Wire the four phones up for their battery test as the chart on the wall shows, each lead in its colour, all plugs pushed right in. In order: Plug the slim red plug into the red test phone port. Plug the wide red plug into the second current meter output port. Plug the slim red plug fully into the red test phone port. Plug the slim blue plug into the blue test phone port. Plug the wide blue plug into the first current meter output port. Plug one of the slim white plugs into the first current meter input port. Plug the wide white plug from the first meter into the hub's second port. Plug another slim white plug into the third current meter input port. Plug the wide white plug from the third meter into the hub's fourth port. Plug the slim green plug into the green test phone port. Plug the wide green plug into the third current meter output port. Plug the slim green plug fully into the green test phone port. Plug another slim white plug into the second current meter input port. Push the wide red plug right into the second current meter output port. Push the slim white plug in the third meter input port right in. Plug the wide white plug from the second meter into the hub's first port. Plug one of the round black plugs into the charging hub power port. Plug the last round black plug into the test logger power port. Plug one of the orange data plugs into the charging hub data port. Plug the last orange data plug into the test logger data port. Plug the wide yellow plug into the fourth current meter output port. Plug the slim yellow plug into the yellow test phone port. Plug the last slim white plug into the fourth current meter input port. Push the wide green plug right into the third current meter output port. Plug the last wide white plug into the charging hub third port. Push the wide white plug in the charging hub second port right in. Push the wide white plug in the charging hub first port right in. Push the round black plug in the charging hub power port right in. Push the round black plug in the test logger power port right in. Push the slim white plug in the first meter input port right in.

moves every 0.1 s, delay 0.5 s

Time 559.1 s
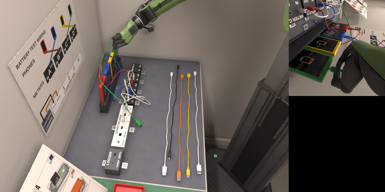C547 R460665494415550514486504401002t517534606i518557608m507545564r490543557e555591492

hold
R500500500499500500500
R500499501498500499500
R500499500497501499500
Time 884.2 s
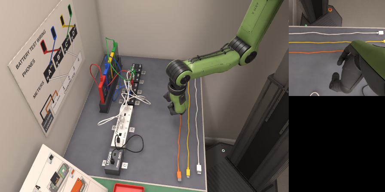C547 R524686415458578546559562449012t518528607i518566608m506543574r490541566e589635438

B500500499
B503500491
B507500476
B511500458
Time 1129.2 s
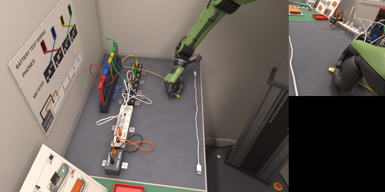C547 R536707448517590459420489441000t518538606i519557608m506543574r490541566e578605479

R502503502t495493504
hold
hold
Rt495492505
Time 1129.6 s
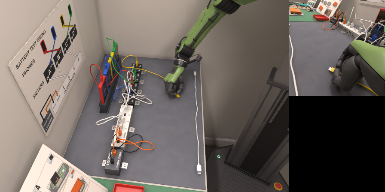C547 R536707448517590459421487440000t518538606i519557608m506543574r490541566e578605479

Rt495491505
hold
R502503501502502498500t494490505
R502503501503504496500
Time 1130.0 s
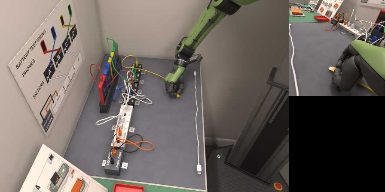C547 R537707448516590458421486440000t518539605i519557608m506543574r490541566e578606479

R501503502503504495500t495491505
R501503502503504495500t495491505
R501503501502503497500
hold
Rt496491504
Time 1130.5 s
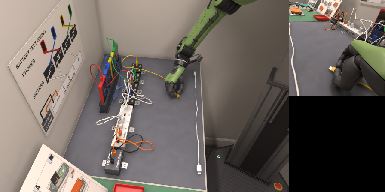C547 R537707448517590460420489441000t517538605i519557608m506543574r490541566e578605479

Rt496492504i500499500
hold
R501501501t497493504
R500500501t497494503
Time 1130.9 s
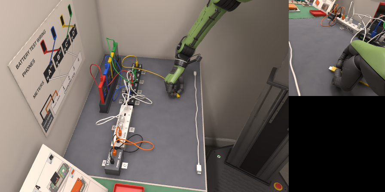C547 R537708449520590462417495444000t517537605i519558608m506543574r490541566e578603481

R499500500500500500500
R500500500t498496502
R501500501500499500500t499497501
R502500501t499498500
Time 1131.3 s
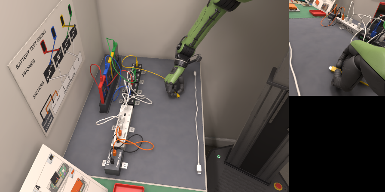C547 R537708449520590462417495444000t517536604i519558608m506543574r490541566e578603481

R502500501t499499500
R502501501
Rt501504500
R501502500500501500500t502504500
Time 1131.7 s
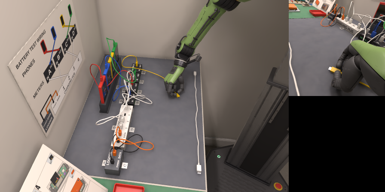C547 R537707449521590462417495444002t516533605i519557608m506543574r490541566e578603481

R501502500t502505500
Rt501504500
Ri500497498
Rt500502501
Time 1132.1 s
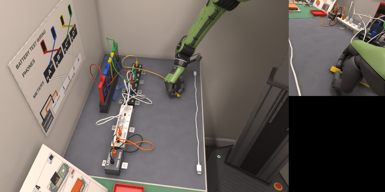C547 R537708449521590462418495443003t515532605i519558608m506543574r490541566e578603481

Rt500501502i501496498
R499501499i501496498
R498501498500501500500i501495497
R497501497t499498502
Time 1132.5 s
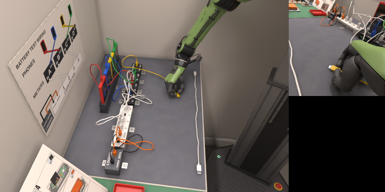C547 R537708449520590462417495444000t518537604i518560609m506543574r490541566e578603481

R497501497t498498503
hold
Rt498498503i500497499
Rt497497503
